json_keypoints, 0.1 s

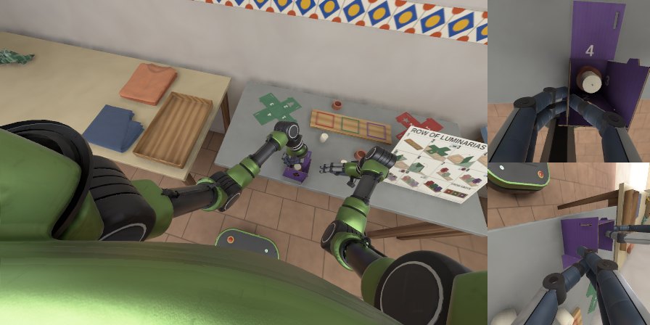R 536 -272 107, 6 70 -71, 6 70 71, 0, tips 0 25 138, 12 20 155, -12 24 156. L 543 -98 101, 0 0 -100, -13 -99 0, 0, tips 0 6 143, 12 -8 145, -12 -7 145. Base. Camera 94 15 908, 43 12 -90, 27 -96 0
{"right": {"points": [529.0, -356.8, 192.0, 535.7, -279.4, 100.0, 536.9, -265.3, 114.1], "thumb": [0.0, 25.3, 138.4], "index": [11.5, 20.3, 155.1], "middle": [-11.5, 23.6, 155.8]}, "left": {"points": [543.0, -97.9, 221.4, 542.2, -107.8, 101.4, 544.8, -88.0, 101.4], "thumb": [0.0, 6.1, 142.6], "index": [11.5, -8.0, 144.9], "middle": [-11.5, -7.0, 144.8]}, "base": [0.0, 0.0, 0.000]}

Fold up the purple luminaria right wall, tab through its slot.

{"right": {"points": [529.1, -356.9, 191.7, 535.8, -279.4, 99.7, 537.0, -265.3, 113.9], "thumb": [0.0, 33.2, 133.4], "index": [11.5, 16.9, 153.8], "middle": [-11.5, 18.3, 155.4]}, "left": {"points": [542.9, -97.8, 220.4, 542.1, -108.0, 100.4, 544.8, -88.1, 100.3], "thumb": [0.0, 8.8, 142.6], "index": [11.5, -9.5, 144.9], "middle": [-11.5, -9.1, 144.8]}, "base": [-0.1, 0.0, 0.000]}
